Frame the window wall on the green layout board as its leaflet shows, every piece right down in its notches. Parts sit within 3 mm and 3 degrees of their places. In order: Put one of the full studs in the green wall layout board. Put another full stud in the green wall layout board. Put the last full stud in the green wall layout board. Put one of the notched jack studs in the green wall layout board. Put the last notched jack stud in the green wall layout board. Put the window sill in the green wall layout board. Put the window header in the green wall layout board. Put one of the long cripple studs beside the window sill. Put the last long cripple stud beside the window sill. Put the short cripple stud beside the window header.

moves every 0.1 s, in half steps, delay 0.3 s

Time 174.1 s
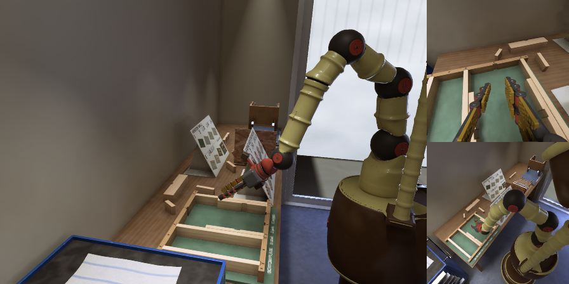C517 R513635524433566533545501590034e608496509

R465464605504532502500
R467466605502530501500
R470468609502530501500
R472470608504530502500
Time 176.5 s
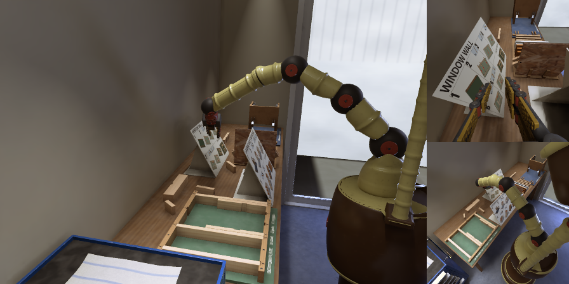C517 R503612656511567573599500485034e581520562

hold
hold
hold
R503498499
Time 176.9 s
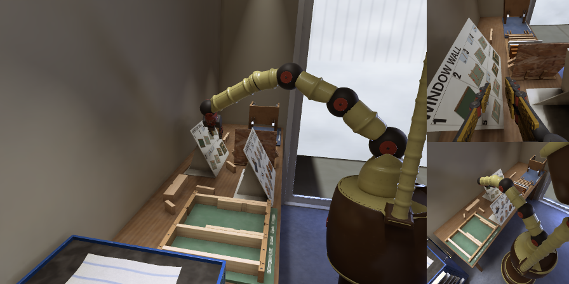C517 R505615661516567572598500479034e580525566

hold
hold
R503498499
hold
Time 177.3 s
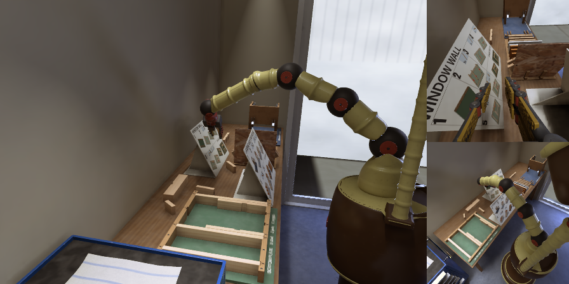C517 R505615661516567573598500479034e580525566

hold
B501498500
B502494500
B505487500
B508479500
B511472500
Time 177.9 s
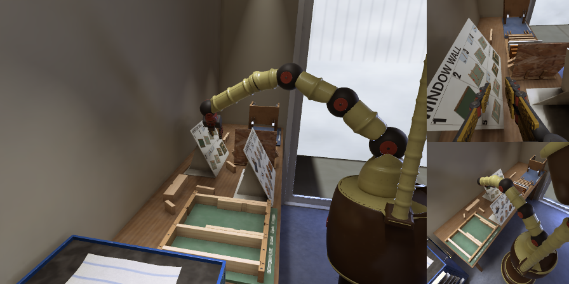C517 R505615661516567573598500479034e580525566

B514465500
B516458500
R503496499 B518452500
B520447500
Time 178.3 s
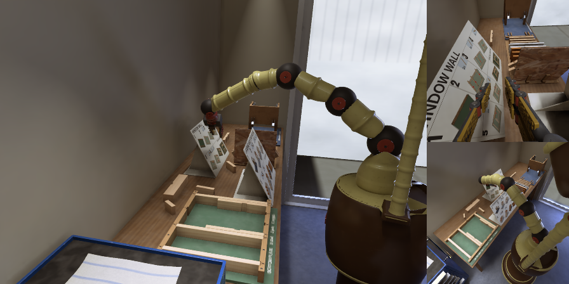C517 R506615669516567573598500479034e581525574

B523442500
B524438501
B526434501
B527432500
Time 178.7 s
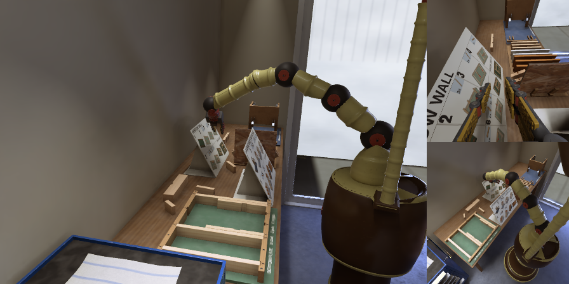C517 R508615689516567573598500479034e583525594

B527429500
B527428500
B528428500
B528429500
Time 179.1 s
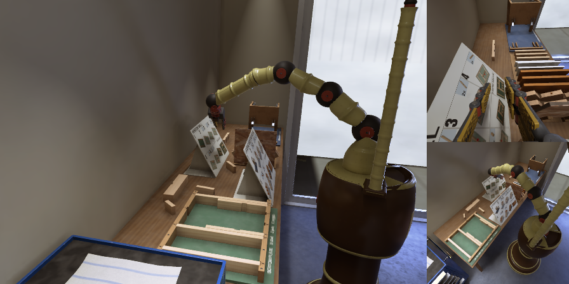C517 R511615717515567573598500479034e586525622

B527429500
B526431500
B525434500
B524438501
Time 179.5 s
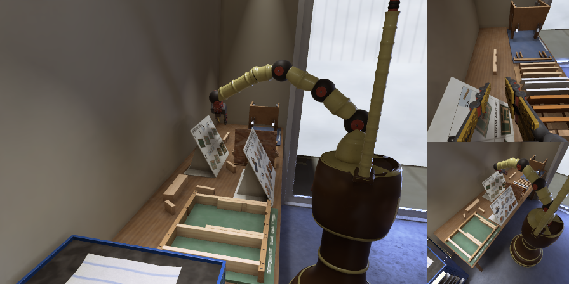C517 R515615748515567573598500479034e590525652

B523442501
B521447500
B518452500
B516458500
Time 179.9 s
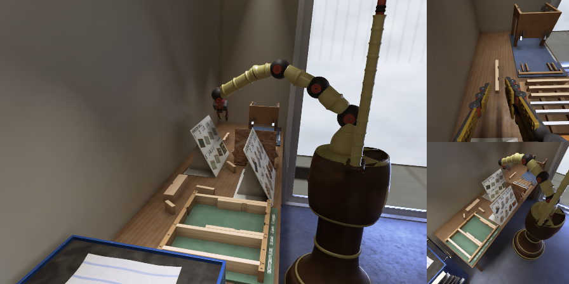C517 R518615779515567573598500479034e594525687

B514465500
B511472500
B508479500
B505486500
